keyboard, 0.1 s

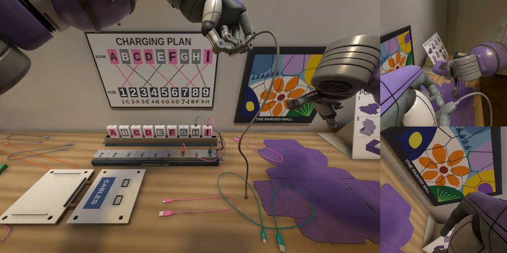R 387 191 331, 60 79 -8, 26 -11 96, 13, tips 15 27 125, 15 66 125, 6 43 75, -10 40 66. L 84 26 276, 28 81 -52, -88 0 -47, 4, tips 18 -34 106, 19 -60 108, 6 -45 63, -10 -43 56. Base. Head 0 33. Camera 442, 0 54 84, 100 0 0

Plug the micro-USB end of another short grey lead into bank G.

L> d2 r6 w4 k1 q6 l1 x4
